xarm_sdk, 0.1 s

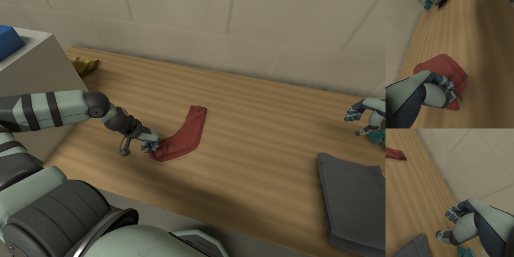R 576 -235 252, -1 -1 -100, 90 43 -1, 36, tips 13 15 104, 18 63 106, 3 63 105, -11 64 102. L 348 325 51, -18 15 -97, -75 62 24, 0, tips 15 -38 102, 19 -49 105, 3 -43 103, -10 -43 102. Base. Head 26 54. Camera 120 33 650, 52 25 -82, 43 -90 0
right.set_servo_cartesian([575.6, -235.3, 252.2, -179.5, 0.1, 115.7])
right.set_gripper_position(375)
right.move_thumb(12.6, 15.0, 104.4)
right.move_index(18.0, 63.1, 105.5)
right.move_middle(3.1, 63.3, 105.1)
right.move_ring(-10.5, 64.1, 102.2)
left.set_servo_cartesian([347.8, 324.9, 51.1, 166.4, 0.2, -129.6])
left.set_gripper_position(0)
left.move_thumb(14.8, -38.3, 102.2)
left.move_index(19.3, -48.7, 104.6)
left.move_middle(3.5, -43.3, 103.1)
left.move_ring(-10.4, -43.2, 102.5)
base.move(0.0, 0.0, 0.0)
head.move(25.8, 54.5)

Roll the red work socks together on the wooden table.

right.set_servo_cartesian([575.0, -235.4, 252.7, -179.5, 0.0, 115.8])
right.set_gripper_position(377)
right.move_thumb(12.8, 14.8, 104.4)
right.move_middle(3.2, 63.3, 105.1)
right.move_ring(-10.5, 63.6, 102.2)
left.set_servo_cartesian([355.0, 318.3, 55.6, 161.4, 0.2, -129.6])
left.move_thumb(18.3, -66.9, 83.1)
left.move_index(16.0, -27.9, 94.4)
left.move_middle(4.0, -37.2, 99.9)
left.move_ring(-10.4, -42.3, 102.5)
base.move(0.1, 0.0, 0.0)
head.move(25.7, 54.5)
